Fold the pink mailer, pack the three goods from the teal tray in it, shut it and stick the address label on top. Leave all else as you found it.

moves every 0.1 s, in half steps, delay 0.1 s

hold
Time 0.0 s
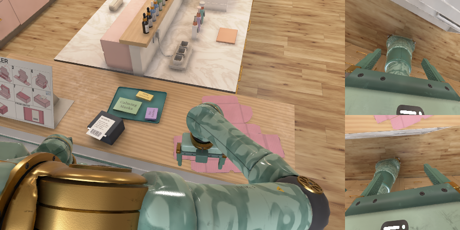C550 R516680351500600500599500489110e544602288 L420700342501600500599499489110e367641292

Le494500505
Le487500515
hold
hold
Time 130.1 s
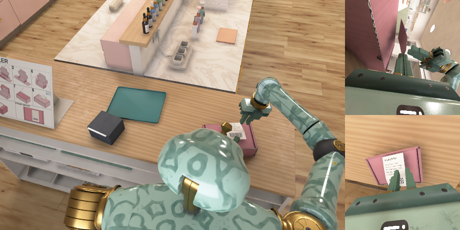C550 R567720425486598510599514502025e608669354 L562726405549505587500400506000e464726342

R463536528507502475500 L502522490492500500500
R472536520506500483500 L500520494493500501500
R484536512505500490500 L500516497494500500500
R494534505 L500510497e500498506
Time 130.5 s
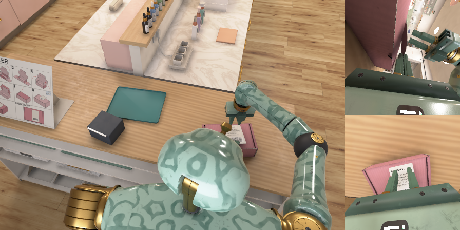C550 R561729429499599514600500501025e598671359 L562730404549510587500401512000e464726340

R497532500
R499526499
R499516499 L500498500500500500512
R500508497 L500492500
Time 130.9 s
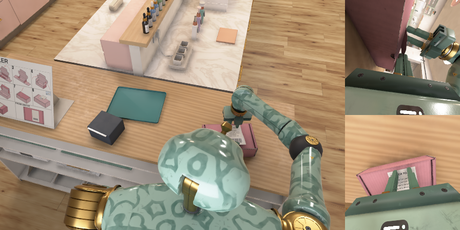C550 R560734430500599514600500501025e597674359 L562730404549510587500401512013e464726341

L500488500500500500503
L500490500
L499494499
L492496485
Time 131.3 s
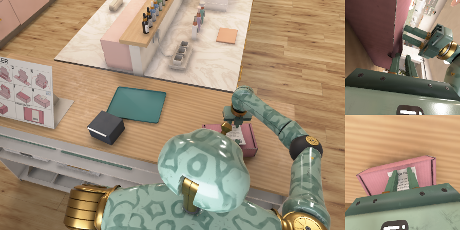C550 R560734430500599514600500501025e597674359 L562729404549510587500401512016e464726341

L483496469
L478494461
L475494461500500500507
L462486467
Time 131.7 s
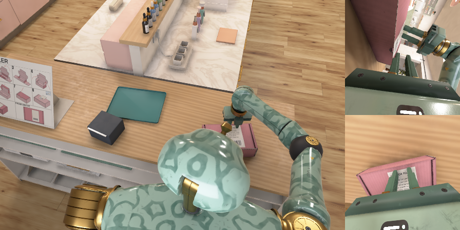C550 R560734430500599514600500501025e597674359 L558728397549511586500401512016e460728338

L443476476500498500511
L427466482
L417462483500500500506
L426466487
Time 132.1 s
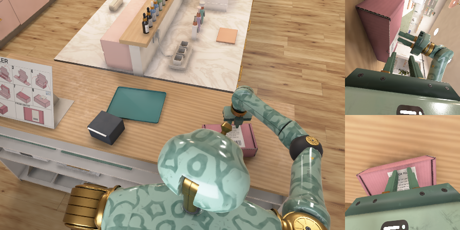C550 R560734430500599514600500501025e597674359 L542721391549511586500401513040e445731334

L445474493
L470484497
hold
hold
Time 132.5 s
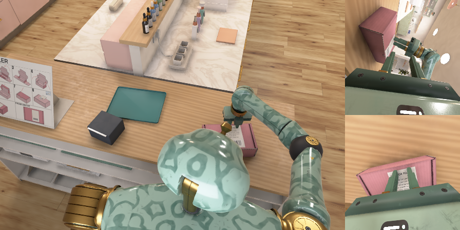C550 R560734430500599514600500501025e597674359 L534717390549511586500401513040e438731333

hold
R500494497 L483490502500500500504
R501484489 L463478504500500500510
R500482467 L449470503
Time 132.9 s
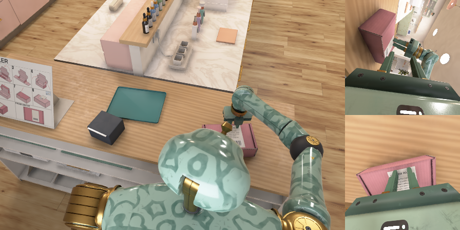C550 R561733429500599514600500501025e597674359 L532716390549511586500401513051e436731333

R501492448 L443468503500500500506
R501506456 L442466504
R501518477 L443466506501498501504
R500518492 L449472506
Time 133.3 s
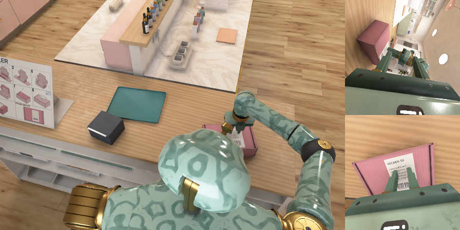C550 R561733421500599515600500501025e604673355 L519709391549511586500401513061e425727335

R500512497 L459476505501500499500
L476484500
hold
R500494494
